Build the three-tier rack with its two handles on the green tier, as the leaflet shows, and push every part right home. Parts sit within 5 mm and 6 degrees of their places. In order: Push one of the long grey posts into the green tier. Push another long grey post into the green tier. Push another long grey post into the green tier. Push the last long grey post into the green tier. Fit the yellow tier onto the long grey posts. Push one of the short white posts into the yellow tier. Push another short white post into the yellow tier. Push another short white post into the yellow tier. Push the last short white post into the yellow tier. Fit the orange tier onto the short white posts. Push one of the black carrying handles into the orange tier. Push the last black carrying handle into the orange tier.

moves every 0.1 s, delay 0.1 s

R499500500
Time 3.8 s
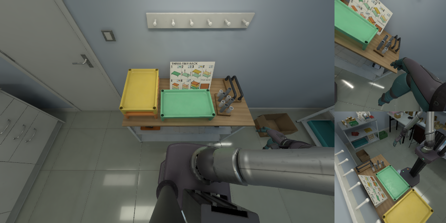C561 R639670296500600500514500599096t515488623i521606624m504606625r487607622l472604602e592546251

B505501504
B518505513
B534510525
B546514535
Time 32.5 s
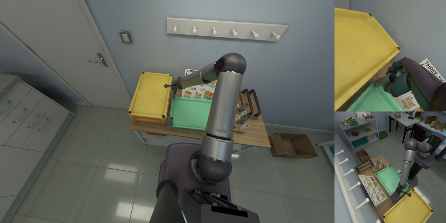C561 R516693407501600500482500598025t515524624i524563625m506565625r490543556l479540552e557574334

R501509499
hold
hold
hold
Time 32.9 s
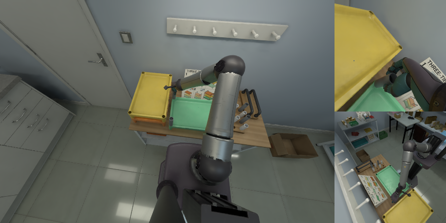C561 R516695407501600500482500598025t515524624i524563625m506564625r490543556l479540552e558576335

Rt501509499i499496499m500496499l500499501
R501501499t500501500i500500501m500500501l500500501
R501500498t500498500i500502500m500502500l500501500
Rt500496500i500504500m500504500l500501500
Rt500491499i500514499m500511499r500499502l501500501
R501499499t500480499i500524499m500522500r500500504l501498503
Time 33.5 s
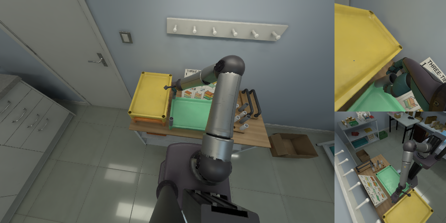C561 R516696407501600500482500598032t515521625i524567626m506568625r490543556l478541552e558576335

R501498499t500486500i500519500m500518501r500499504l501498503
R501496499t500492500i500510500m501511500r501497504l501498503
R500485499r500498504l500500502
R501472498t500501500r500499505l500500502
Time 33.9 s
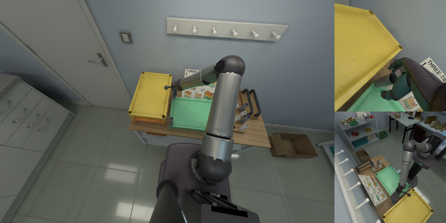C561 R516695407501600500482500598067t515505624i524588626m506587625r490541561l479538556e557575335

R507459496
R516456492500502500500r500500502l501500502
R534466487500505500500r500500501
R550481481500508500500r500500501
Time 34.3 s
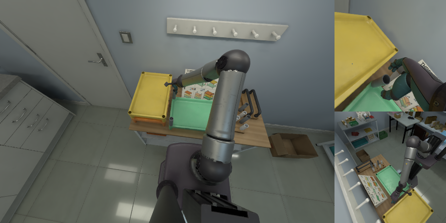C561 R519683406501600500483500599067t515506624i524588626m507587625r490540565l479538558e556563327

R562495477500513500500l500501501
R565502475500517500500
R566505474500522500500
R566506474500526500500
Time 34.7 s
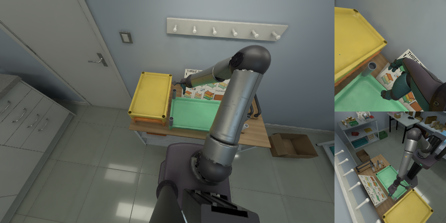C561 R538680399501600500498500600067t515506624i524588626m507587625r490540566l479539559e567559321

R566506474500529500500
R565505475500531500500
R565505475500532500500
R565505475500533500500
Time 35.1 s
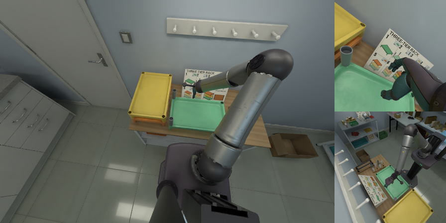C561 R559682391500600500531500595067t515506624i524588626m507587625r490540566l479539560e575559316

R565505475500533500500
R566505475500533499500
R566505475500532499500
R565506475500532499500
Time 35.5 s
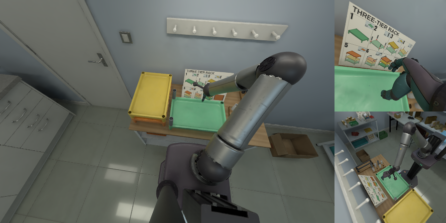C561 R581684383500600500564500577067t515506624i524588626m507587625r490540566l479539560e580559313

R565506475500532500500
R565505475500533500500
R565505475500533500500
R566505475500533500500
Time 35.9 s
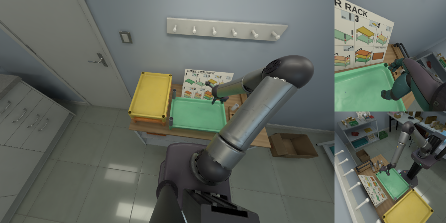C561 R603686375500600500588500548067t515506624i524588626m507587625r490540566l479539560e585561312

R565505475500533500500
R565505474500532500500e522515496
R564505475500531500500e524517495
R565505475500528499500e525518494
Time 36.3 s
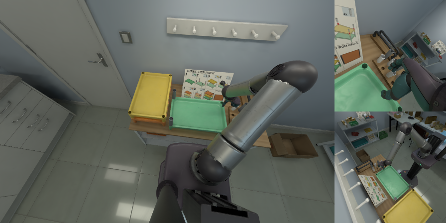C561 R624688367500600500599500512067t515506624i524588626m507587625r490540566l479539560e591565310

R565505475500525499500e525519493
R565505475500521500500
R564505475500516500500
R561506476500512500500
